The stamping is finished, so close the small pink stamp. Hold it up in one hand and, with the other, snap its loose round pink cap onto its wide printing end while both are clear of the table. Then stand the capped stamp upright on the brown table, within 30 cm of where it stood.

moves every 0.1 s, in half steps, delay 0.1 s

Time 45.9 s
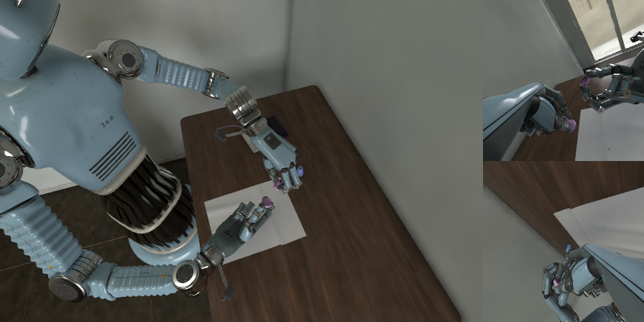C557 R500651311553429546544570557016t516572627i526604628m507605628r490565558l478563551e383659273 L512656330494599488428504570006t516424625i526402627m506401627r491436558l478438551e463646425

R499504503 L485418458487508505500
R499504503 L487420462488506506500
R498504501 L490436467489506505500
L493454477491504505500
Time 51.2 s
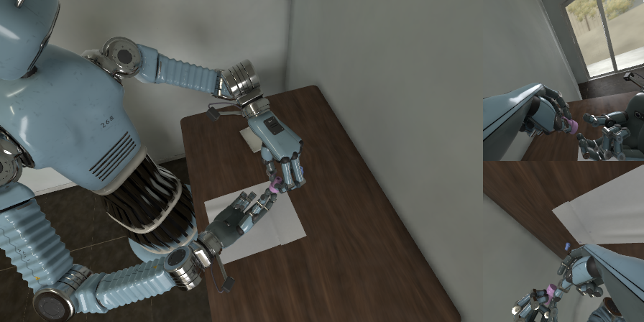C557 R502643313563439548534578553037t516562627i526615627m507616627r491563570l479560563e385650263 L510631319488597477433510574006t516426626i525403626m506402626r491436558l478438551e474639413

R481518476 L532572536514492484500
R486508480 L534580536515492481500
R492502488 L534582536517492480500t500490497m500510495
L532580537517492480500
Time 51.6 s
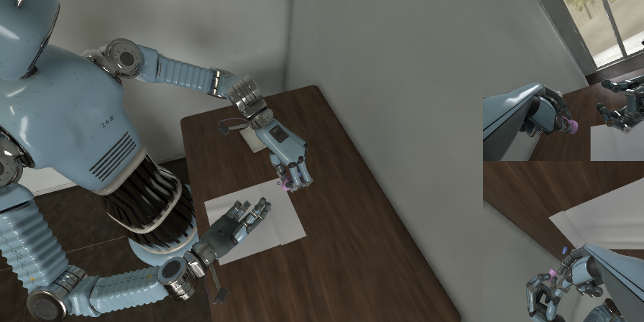C557 R498646308563439548534578553037t516562627i526615627m507616627r491563571l479561563e381651263 L518647327502599487430510571007t516426626i525403626m506402626r491436558l478438551e469643420

L533580539515490481500
L535582538516490483500
L531578534516492483500
L528574528512494485500
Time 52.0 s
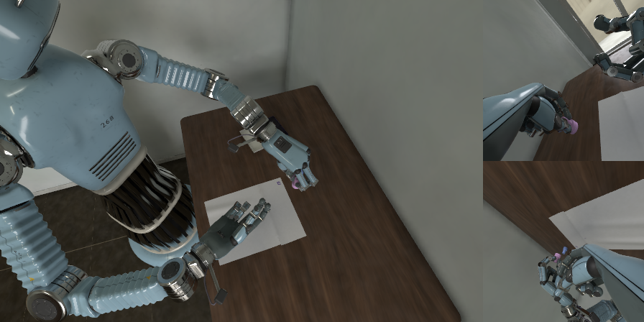C557 R498646308563439548534578553037t516562627i526615627m507616627r491563571l479561563e380651263 L527665336516599500427512567007t516426626i525403626m506402626r491436558l478438551e462648426

L516564519508496489500
L507552510
L502542504501498497500
L500532500
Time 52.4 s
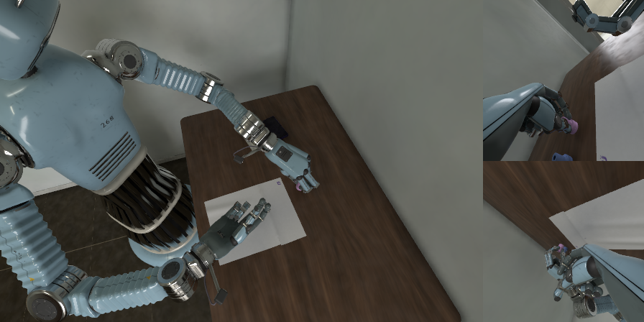C557 R498646308563439548534578553037t516562627i526615627m507616627r491563571l479561563e380651263 L530677340522597505426513566007t516426626i525403626m506402626r491436558l478438551e456652427

L500524500500500500500
L500516500
hold
hold
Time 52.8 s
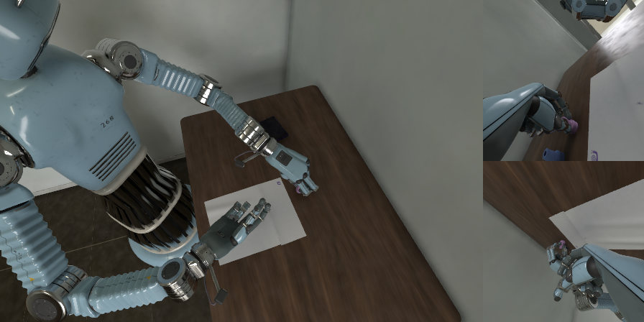C557 R498646308563439548534578553037t516562627i526615627m507616627r491563571l479561563e380651263 L531683340523597505426513566007t516426626i525403626m506402626r491436558l478438551e454654426

Lt500492497i499506498m500507496
Lt500497499i500502500m500503499
Lt500501500i500499500m500499500
L500502500t500504500i500497500m500497500
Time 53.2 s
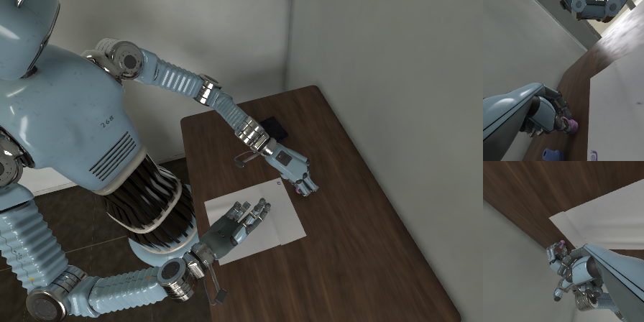C557 R498646308563439548534577553037t516562627i526615627m507616627r491563571l479561563e380651263 L530683340523597506426513566007t516426626i526403627m506401627r491436558l478438551e454654426

Lt500504502i500495500m500495500
Lt500515501i499485501m500483500r500499504l501501505
Li500482501r500501505l501501504
Li500487500m500490500r500501510l502501508
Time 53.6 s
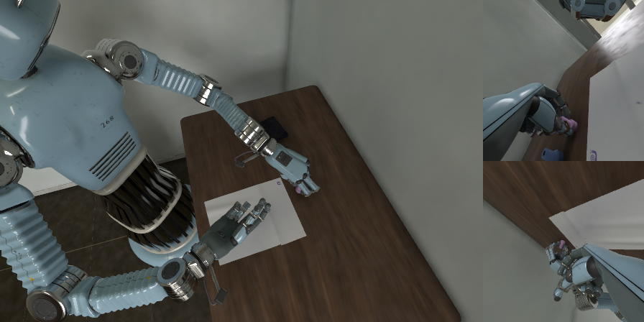C557 R498646308563439548534577553037t516562627i526615627m507616627r491563571l479561563e380651263 L530683340522597506426513566028t516436628i525392627m506390627r491435560l478439553e454654426

Lt501498500i500495500l501500505
Lr499499504l501499504
Lt501495498i500501500r500500503l500500502
Lt500497498l501500502
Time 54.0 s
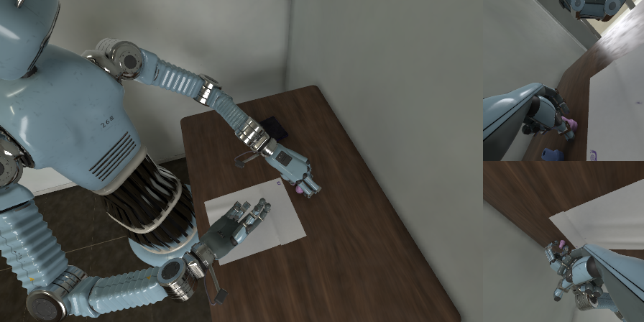C557 R498646308563439548534577553037t516562627i526615627m507616627r491563571l479561563e380651263 L531683340522597506426513566038t516439629i525384627m506384627r490436568l479439559e454654426

Lr500500502
Lr500500502l501500502
L498496501
L498482501
L498466501
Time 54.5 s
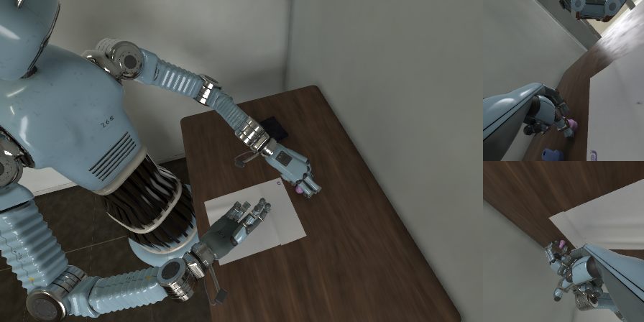C557 R498646308563439548534578553037t516562627i526615627m507616627r491563571l479561563e380651263 L530683340523597506426513566036t516437627i525384627m506384627r491437571l479439562e454654426

L498452505
L497442513
L494434523
L492432529
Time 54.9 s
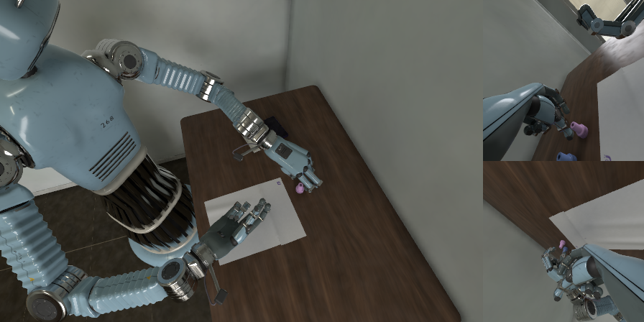C557 R498646308563439548534577553037t516562627i526615627m507616627r491563571l479561563e380651263 L530673341523597505426514566036t516437627i525384627m506384627r491437572l479439562e457651428

L492446524
L495464516
L497482508
L499494503
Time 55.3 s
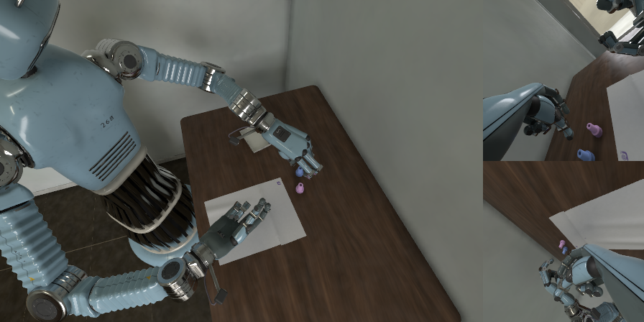C557 R498646308563439548534577553037t516562627i526615627m507616627r491563571l479561563e380651263 L529662346523597505426514566036t516437627i525384627m506384627r491437572l479439562e459646433

hold
hold
hold
hold
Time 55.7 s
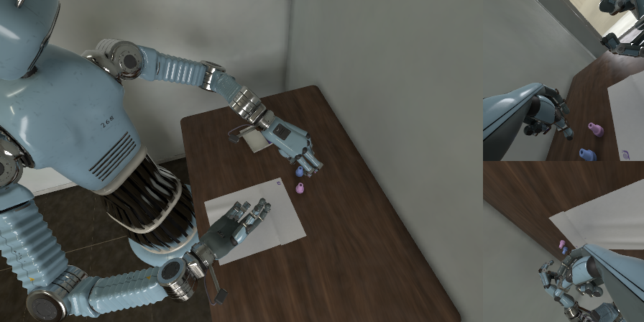C557 R498646308563439548534577553037t516562627i526615627m507616627r491563571l479561563e380651263 L529661347523597506426513566036t516437627i525384627m506384627r491437572l479439562e459645434

hold
hold
hold
hold
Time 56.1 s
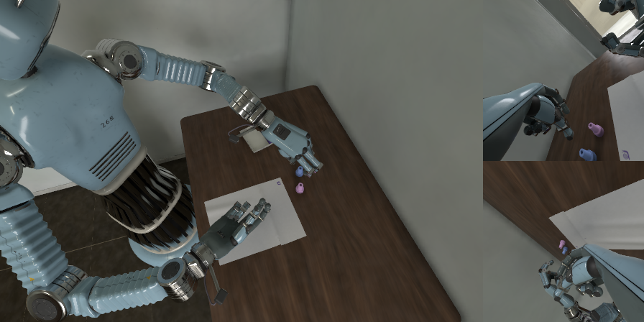C557 R498646308563439548534578553037t516562627i526615627m507616627r491563571l479561563e380651263 L529661346523597506426513566036t516437627i525384627m506384627r491437572l479439562e459645434

done
